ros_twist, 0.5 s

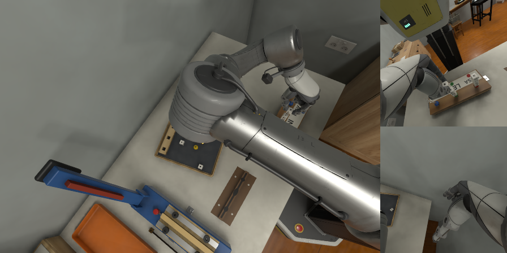R 623 -41 461, 0 0 -100, 100 0 0, 104, tips 9 -10 133, 25 112 135, 7 113 135, -11 113 131. L 382 71 149, -5 13 -99, 95 31 0, 4, tips 16 -35 134, 17 -63 136, 7 -48 69, -11 -45 62. Camera 331 442 778, 34 -12 -93, -63 -77 -13

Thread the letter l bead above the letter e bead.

right_twist: {linear: {x: 0.000, y: 0.000, z: 0.000}, angular: {x: 0.00, y: 0.00, z: 0.00}}
right_gripper: {position: 0.104}
right_thumb: {thumb_x: 0.000, thumb_y: 0.000, thumb_z: 0.000}
right_index: {index_x: 0.000, index_y: 0.000, index_z: 0.000}
right_middle: {middle_x: 0.000, middle_y: 0.000, middle_z: 0.000}
right_ring: {ring_x: 0.000, ring_y: 0.000, ring_z: 0.000}
left_twist: {linear: {x: 0.000, y: 0.001, z: -0.018}, angular: {x: 0.00, y: 0.00, z: 0.00}}
left_gripper: {position: 0.000}
left_thumb: {thumb_x: 0.000, thumb_y: 0.000, thumb_z: 0.000}
left_index: {index_x: 0.000, index_y: 0.000, index_z: 0.000}
left_middle: {middle_x: 0.000, middle_y: 0.000, middle_z: 0.000}
left_ring: {ring_x: 0.000, ring_y: 0.000, ring_z: 0.000}
